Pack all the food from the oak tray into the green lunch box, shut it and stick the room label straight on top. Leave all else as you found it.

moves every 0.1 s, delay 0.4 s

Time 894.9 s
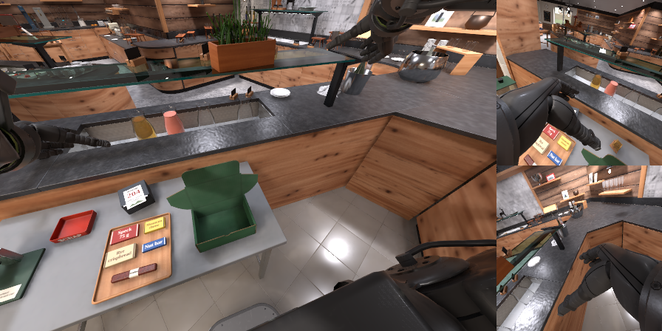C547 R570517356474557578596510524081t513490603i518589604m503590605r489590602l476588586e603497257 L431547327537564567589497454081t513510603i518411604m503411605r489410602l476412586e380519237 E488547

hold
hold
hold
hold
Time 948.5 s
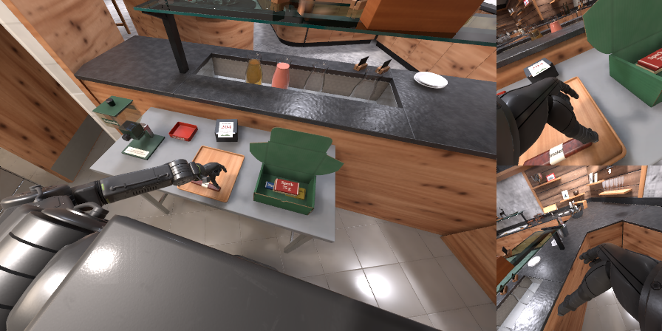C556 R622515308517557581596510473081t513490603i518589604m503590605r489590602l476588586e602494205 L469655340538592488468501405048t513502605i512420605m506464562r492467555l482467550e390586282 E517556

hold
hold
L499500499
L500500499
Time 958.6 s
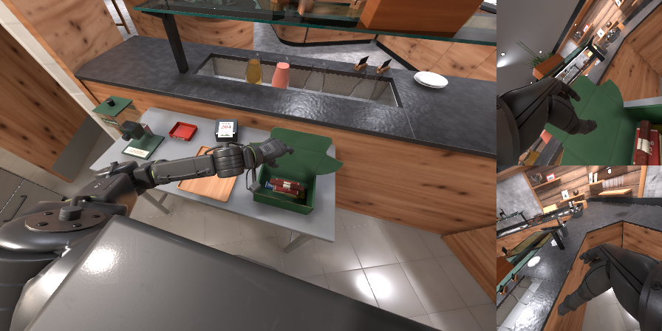C556 R622514308517557581596510473081t513490603i518589604m503590605r489590602l476588586e602494204 L528606331543584532424553462026t534479604i514416604m505463578r491467563l482468552e417597305 E517556

Lt492488491i502495495m500489491r499482488l496476485
Lt495497498i501496495m500495496r500493493l501492493
Rt504502501i500502499 Lt498499501m500496496r500495494
Rt528520501i501511495m500507499r500503499 Lt497499500i500498497m500497497l501498498
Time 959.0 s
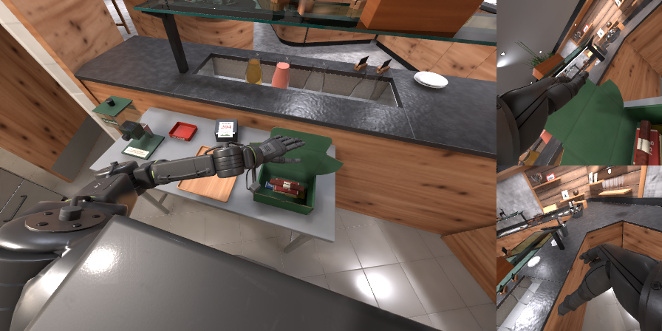C556 R622514308517557581596510473081t513490603i518589604m503590605r489590602l476588586e602494204 L528606331543584532424553462025t556420567i521384586m504380593r486392594l467412583e417597305 E517556

Rt548546491i503519490m500517496r499510496l498503498 Li500498498r500498498l500499499
Rt546568474i504528480m500532486r497521490l495506496
Rt516576461m500531483r497523486l492511491
Rt490559466i502514487m500517490l492513488 Li500498498
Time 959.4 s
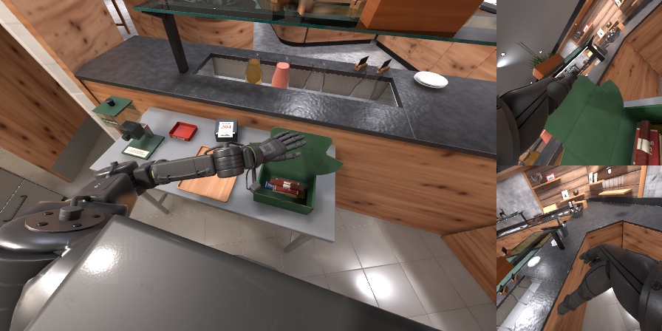C556 R622514308517557581596510473081t515490604i518589604m503590605r489590602l476588586e602494204 L528606331543584532424553462024t547413563i522381584m504372587r485380583l467398572e417597305 E517556

Rt481534480i501506494m500508493r498509493l495508491
Ri501504496m501504496r499507493
Rt492505498i501503497r499506494l499502497
R499500499501500501500i501502497
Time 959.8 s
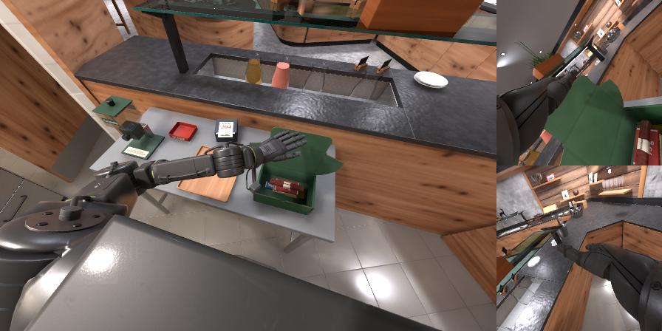C556 R622514308517557581596510473034t562573570i521616587m503625590r487614589l470597579e602494204 L528606331543584532424553462025t546413562i522379581m504371586r485378582l466397572e417597305 E517556

R502505499503502506500i500502497m500500499
R506514498507505516500t499500500m500501499e509509499
R512527498513510530500t501499500m500500499e516516498
R516540498519516544500t500499500e522524496 L499499500
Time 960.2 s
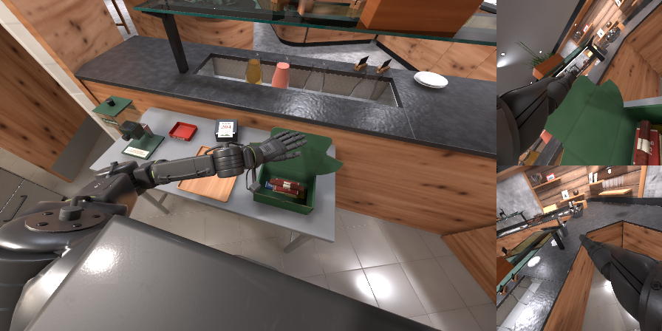C556 R622515308516557581596511473025t548587562i522619583m504629586r485622582l467600576e602494204 L528606331543584532424553462025t546413562i522379581m504371586r485378582l466397572e417597305 E517556

R519553499524524559500t501500500e529534496
R518564500526532573500e534544496
R514575503526541586500e536554497
R507583505523549598500t499500500e537564499
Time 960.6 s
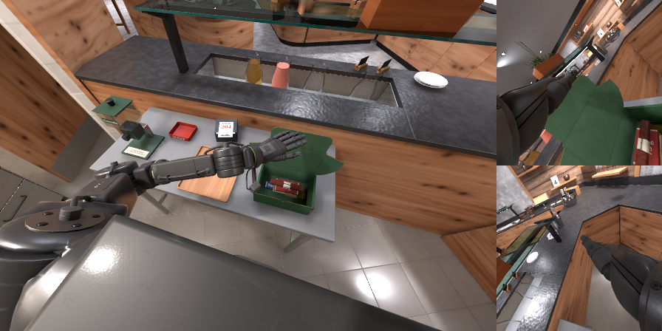C556 R624520308511552585590532469024t547587562i522619584m504629586r485622582l467600575e604496204 L528606331544584532424553462025t546413562i522379581m504371586r485378582l466397572e417597305 E517556

R498588509518557608500l499503496e535573502 L499500499
R488590513509563617500e531579505
R477590518498565624500e526587511
R468587522487563628500e520590515
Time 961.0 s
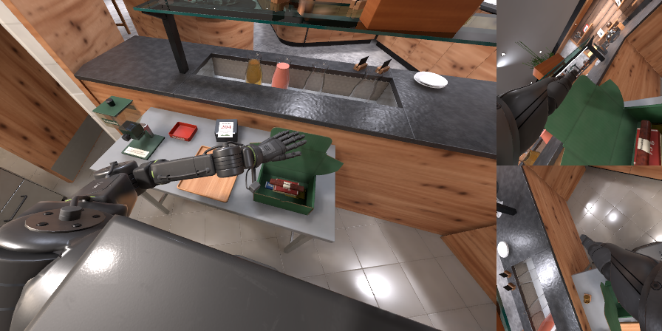C556 R630543309511531595509594468024t547587562i522619584m504629585r485622582l467600575e617514202 L528606331543584532424553462025t546413562i522379581m504371586r485378582l466397572e417597305 E517556

R461582526477558631500e511593518
R456576529469552631500e503591523
R454571532463544628500e495588525
R453566533461536622500i501503497
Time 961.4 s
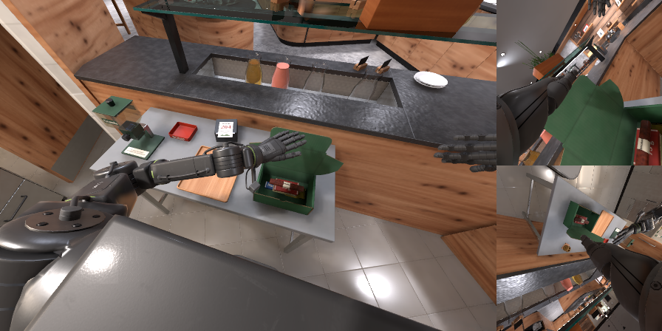C556 R625573314522553582404524511024t547587562i522619584m504629585r485622582l467601574e626540205 L527606331543584532424553462025t546413562i522379581m504371586r485378582l466397572e417597305 E517556

R454563533460529613500
R456559531462523602500
R458554528464518589500
R462547523469514575500
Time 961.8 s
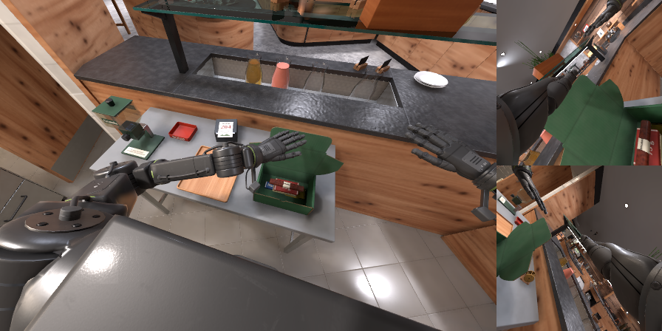C556 R612594322471574561455433560024t547587562i522619583m504629585r485622582l467602574e627561209 L527606331543584532424553462025t546413562i522379581m504371586r485378582l466397572e417597305 E517556

R468539518474511559500i500499501
R475528512481507542500l501500500
R484517507488504525500l501500500
R491509503494502512500l500500499
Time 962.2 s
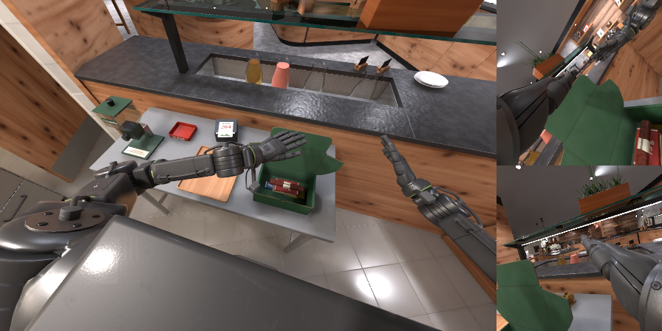C556 R596613332418526551545474585026t547587562i523622580m504629585r485622582l467602573e619586219 L527606331543584532424553462025t546413562i522379581m504371586r485378582l466397572e417597304 E517556

Rl499500500
Rl499500500
Rl499503497
hold
